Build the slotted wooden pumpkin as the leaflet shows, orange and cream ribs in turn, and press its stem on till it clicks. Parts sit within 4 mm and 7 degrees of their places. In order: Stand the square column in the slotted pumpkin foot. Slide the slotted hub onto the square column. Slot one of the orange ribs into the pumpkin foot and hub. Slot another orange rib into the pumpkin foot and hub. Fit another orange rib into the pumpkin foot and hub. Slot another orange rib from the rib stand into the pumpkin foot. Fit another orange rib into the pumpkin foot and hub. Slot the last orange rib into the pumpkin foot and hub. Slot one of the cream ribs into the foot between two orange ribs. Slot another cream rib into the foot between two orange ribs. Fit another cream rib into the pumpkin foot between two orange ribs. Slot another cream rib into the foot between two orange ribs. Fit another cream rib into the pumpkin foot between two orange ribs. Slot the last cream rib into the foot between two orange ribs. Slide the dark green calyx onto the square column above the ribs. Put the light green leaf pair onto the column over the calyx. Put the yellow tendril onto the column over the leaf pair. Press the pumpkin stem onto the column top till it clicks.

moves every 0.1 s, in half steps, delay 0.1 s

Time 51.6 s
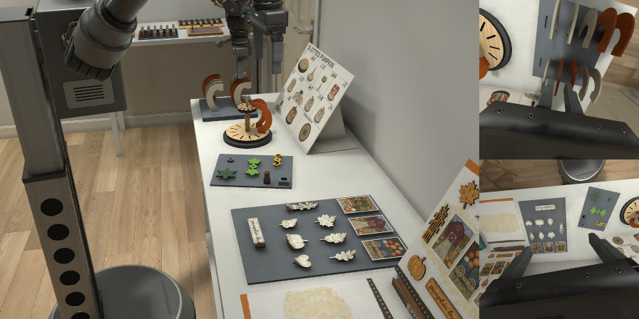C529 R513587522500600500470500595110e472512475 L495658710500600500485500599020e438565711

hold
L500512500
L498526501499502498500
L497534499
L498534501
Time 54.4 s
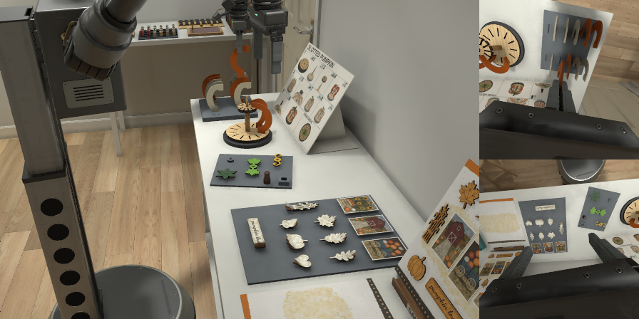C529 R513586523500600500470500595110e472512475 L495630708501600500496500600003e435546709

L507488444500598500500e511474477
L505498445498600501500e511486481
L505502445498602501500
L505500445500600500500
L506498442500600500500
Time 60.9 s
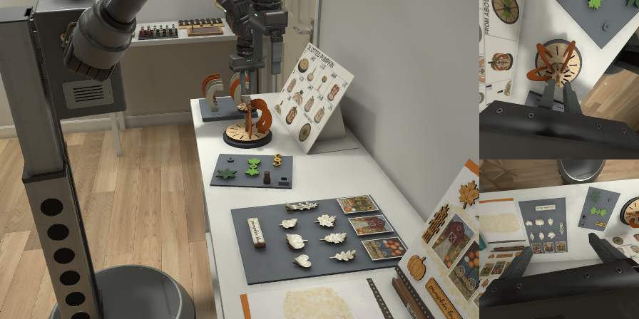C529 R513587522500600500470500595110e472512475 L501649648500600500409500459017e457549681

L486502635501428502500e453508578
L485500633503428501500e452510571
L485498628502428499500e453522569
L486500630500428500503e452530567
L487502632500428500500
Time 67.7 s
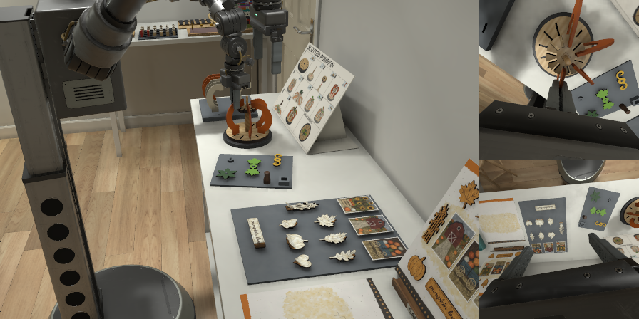C529 R513587522500600500470500595110e472512475 L491662639500600500561500421003e460563683

L500512500
L500510500
L498512501
L500514500
L500510500
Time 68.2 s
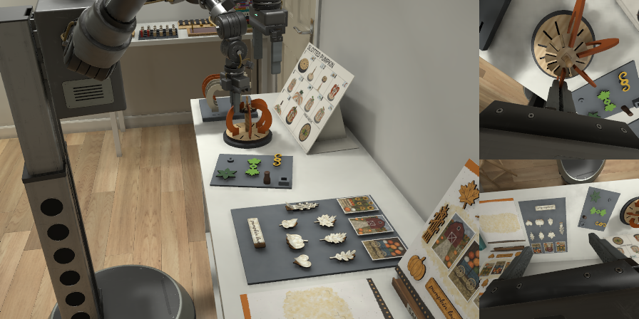C529 R513587522500600500470500595110e472512475 L491665639500600500561500421003e460565682

L500504500
hold
hold
hold
L500500500500500500514
hold
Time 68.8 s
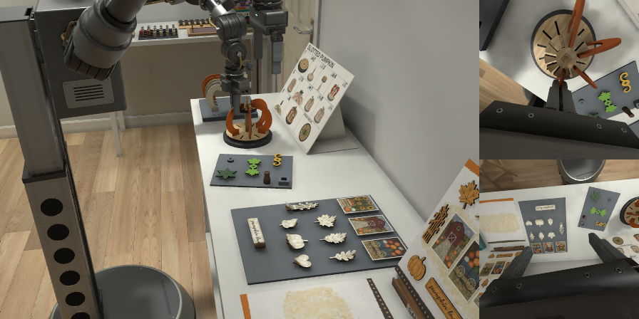C529 R513587522500600500470500595110e472512475 L491666639500600500561500421003e461566682

hold
hold
hold
hold
L498478501
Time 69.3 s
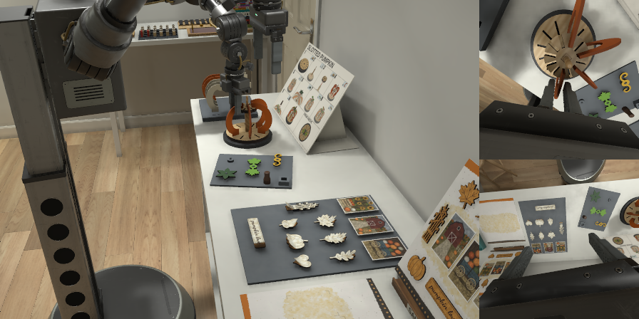C529 R513587522500600500470500595110e472512475 L491666639500600500561500421017e461566682

L498452505
L494424520500504500500
L487412544500508500500
L474436581500514500500
L464472612500518500500e436470585
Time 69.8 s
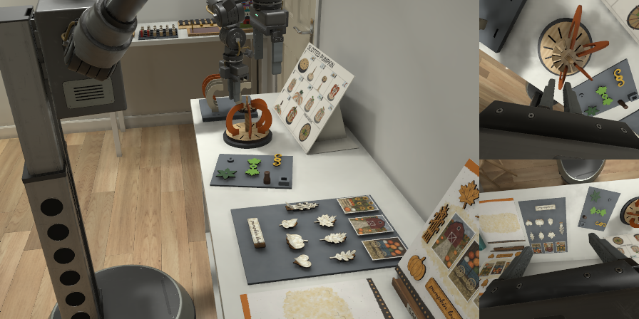C529 R513587522500600500470500595110e472512475 L490653643500600500559500419017e457557687

L459496630500522500500e426484592
L462500631500524500500
L461500629500524500500
L460498627501522502500
L460500627501522502500
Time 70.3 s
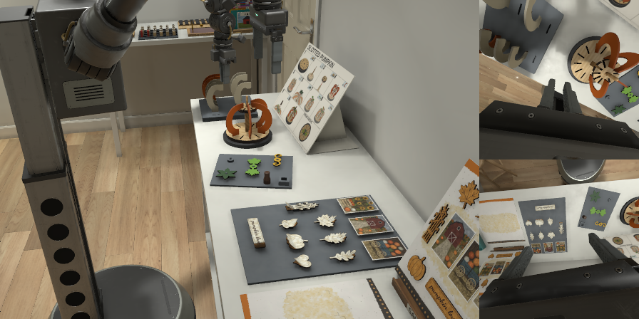C529 R513587523500600500470500595110e472512475 L481649674500600500543500410017e438553709

L460500627500522500503e419498558
L461500629500522500500e422498550
L462502626500522500500e425512547
L463514619502522499500e432532543
L467530604502520499500e448530531
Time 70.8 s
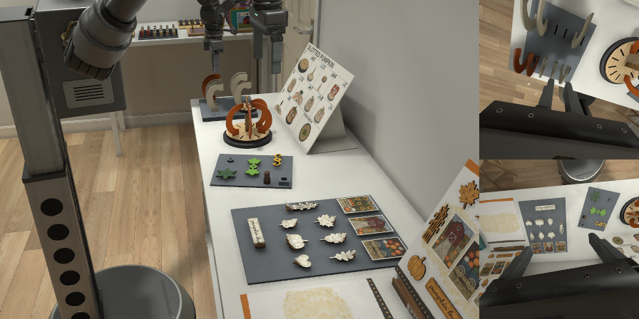C529 R513586522500600500470500595110e472512475 L471649706500600499525499403020e418554723

L479542567e476528516
L491544533500506500500e494530507
L499530507e502524504
Le501512502
hold
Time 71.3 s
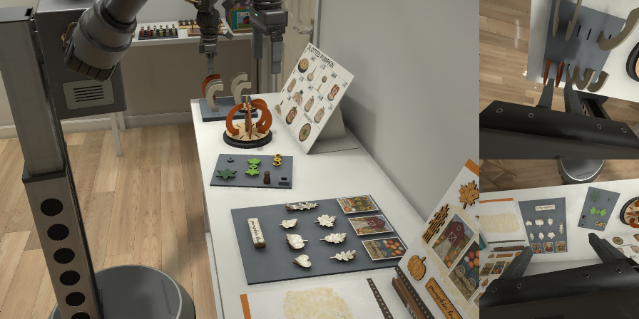C529 R513587523500600500470500595110e472513476 L466658721500600499515499401020e411562728

hold
hold
hold
L502512499
L502524499503500501500
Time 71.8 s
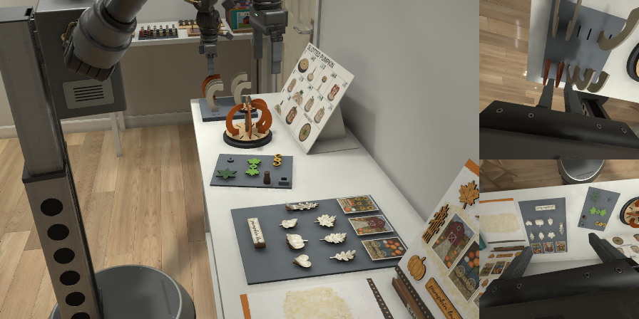C529 R513586522500600500470500595110e472512476 L466658721500600500515500401020e411562728

L500534500e509526500
L500534500e504534503
L500532500
L500528500
L499516498
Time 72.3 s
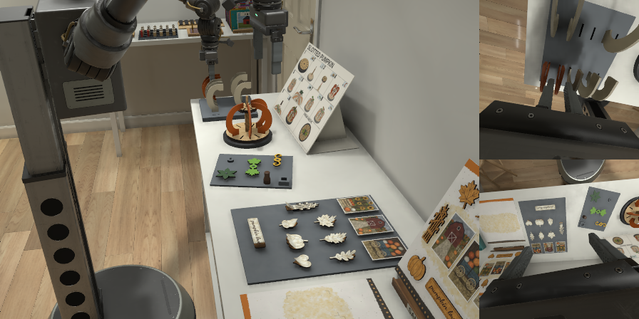C529 R513587522500600500470500595110e472512475 L466666721499600501515501401020e413568728

L499506498
hold
L500500500499500498480
hold
hold
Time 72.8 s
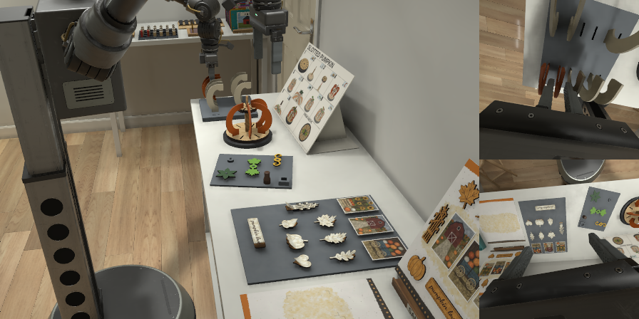C529 R513587522500600500470500595110e472512475 L466668721500600501515501401016e413569728

hold
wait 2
L500482500
L500460500
L500428500
L499402498
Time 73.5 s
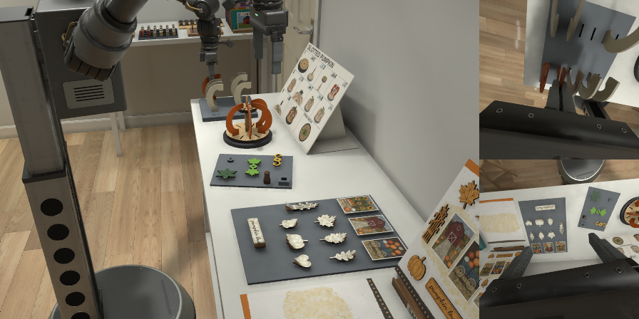C529 R513587523500600500470500595110e472512476 L466664721500600500515500401003e412567728

L500380500
L501370497e490418487
L505372482499504503500e498404477
L513382461501510502500e509404467
L524422425501518502500e531432463
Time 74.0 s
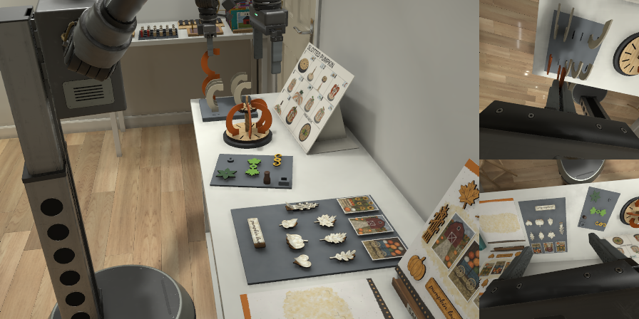C529 R513586523500600500470500595110e472512476 L466635720501600500514500401003e408550727

L536462393501524502500
L542490374499528503500
L545500370498530501500
L543502371497530499500
L542500369499528498500e577484437
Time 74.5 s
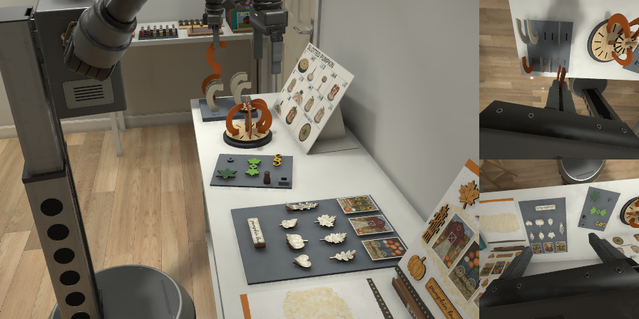C529 R513587522500600500470500595110e472512475 L475625694499600501494501400003e421540716

L541500370500528500500e579484428
L542502372498528501500e578488421
L542518378498528501500
L537542392499526498500
L524582429499516498500
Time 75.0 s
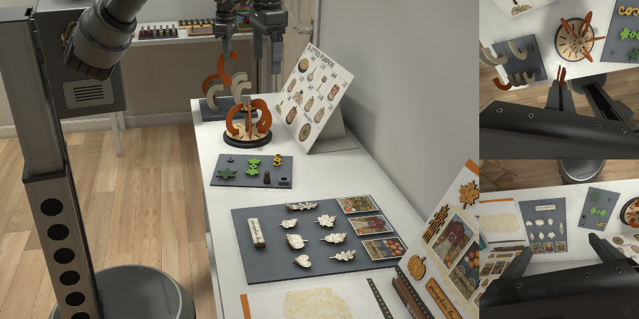C529 R513586522500600500470500595110e472512476 L486626662499600501469500405003e441537698

L509612467
L502626495498502501500
L500618504
L499592503
L498560501
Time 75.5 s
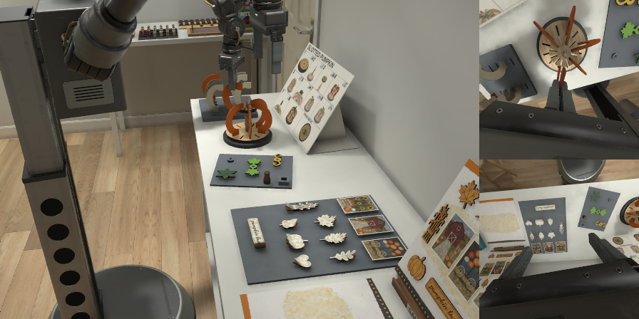C529 R513586523500600500470500595110e472512475 L489652652499600500462500408003e453554692

L500528500
hold
hold
L498500501
hold
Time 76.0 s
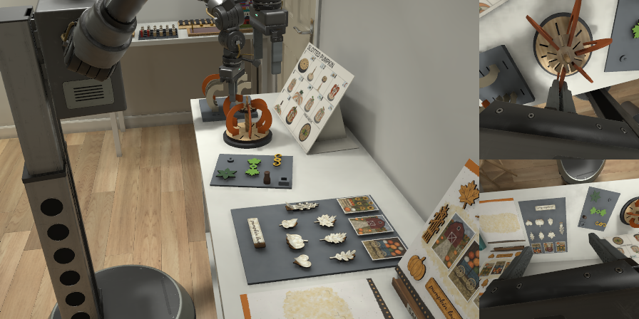C529 R513587522500600500470500595110e472512475 L489660652499600500462500408003e454560692

L500502500
L500506500
L500510500
L500512500
L500512500
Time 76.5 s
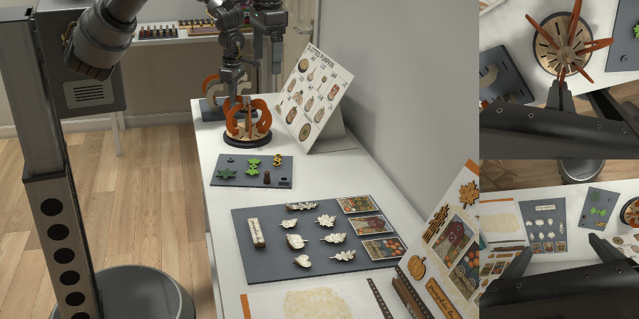C529 R513587522500600500470500595110e472512475 L489661652499600500462500408003e454561692

L500510500
L500510500
L500510500
L498512501
L498512501
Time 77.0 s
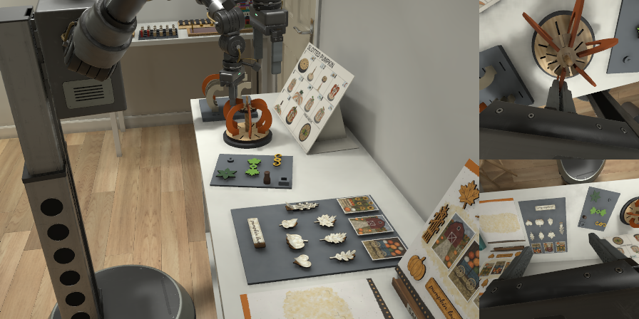C529 R513587522500600500470500595110e472512475 L489664652499600500462500408003e455563692

hold
L500504500
hold
hold
hold
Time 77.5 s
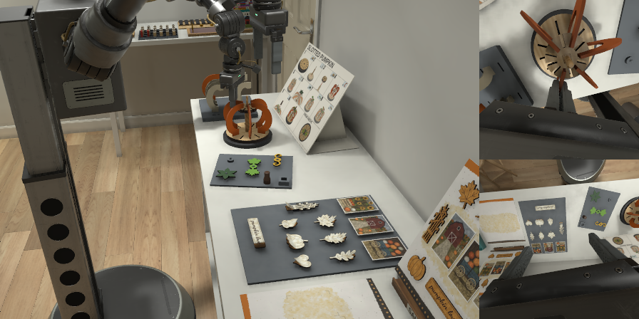C529 R513586522500600500470500595110e472512475 L489666652499600500462500408003e455565691

L500500500500500500514
hold
hold
hold
hold
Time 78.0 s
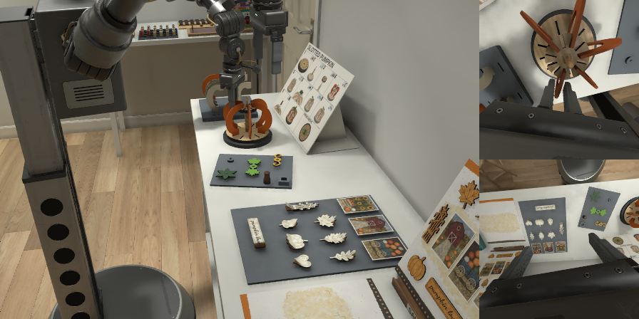C529 R513587522500600500470500595110e472512475 L489666652499600500462500408017e455565691

hold
L498480501
L497456504500498500500
L494426516500496500500
L488414536500492500500
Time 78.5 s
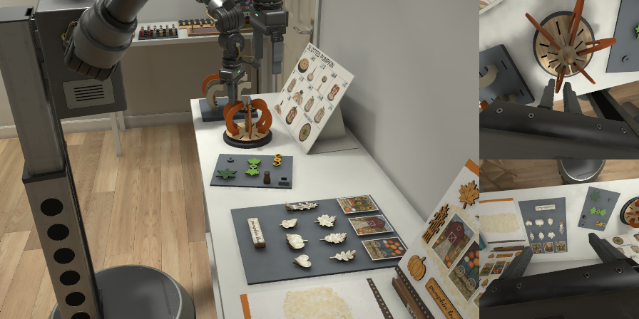C529 R513587522500600500470500595110e472512475 L489660653500600500463500407017e454562692

L477434573500486500500
L467468604500480500500
L462492622500476500500
L461500624500474500500e424498573
L460500623500474500500
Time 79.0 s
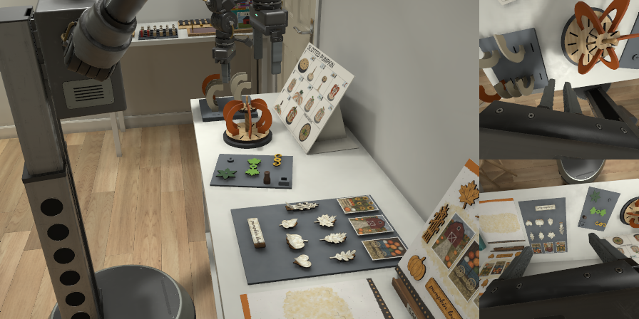C529 R513586523500600500470500595110e472512475 L482649675500600500477500403017e440554707

L460498621500476500500
L460498621500476500500
L460500623500476500500
L462502622502474499500
L462504622503474501503e441504530
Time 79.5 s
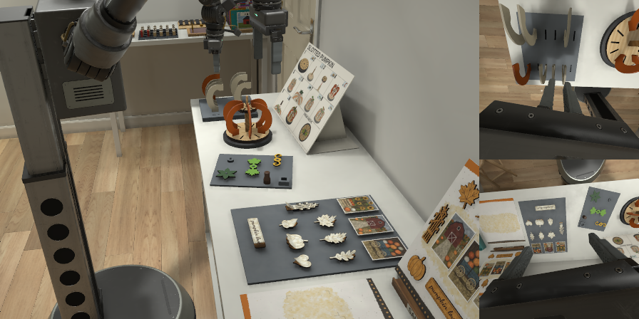C529 R513586522500600500470500595110e472512475 L472649706500600499499499400017e420556722

L464516612501478502500
L471530593500482500500
L480542560502488499500
L491542528502494499500
L499528507
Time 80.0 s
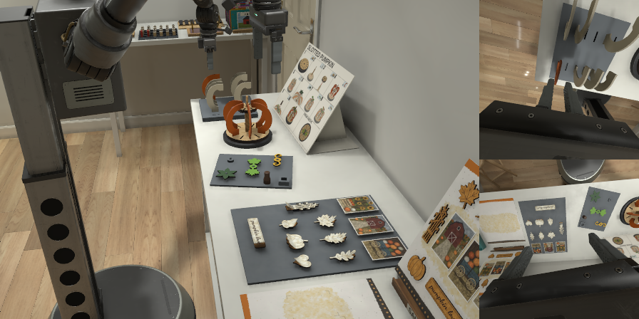C529 R513586523500600500470500595110e472512475 L465655728500600500515500401020e409560729

hold
hold
hold
hold
L500514500
